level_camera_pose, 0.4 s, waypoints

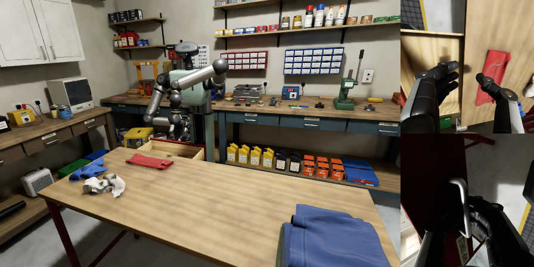R -209 737 1539, -30 67 -67, 28 74 61, 0, tips 0 -10 144, 23 2 146, 0 4 145, -23 2 146. L -181 498 1200, -9 98 -18, -41 -20 -89, 34, tips 0 26 145, 23 -25 147, 0 -25 147, -23 -25 147. Base. Camera 1463, -2 37 93, 100 5 0
R448684635470567433528574561000t500500500i500500500m500500500r500500500 L455624550491598482459480411034t500500500i500500500m500500500r500500500 B500500500

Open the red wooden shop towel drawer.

R450684639471569434529572563000t500524485i500487493m500491495r500487493 L455624550491598481459479411034
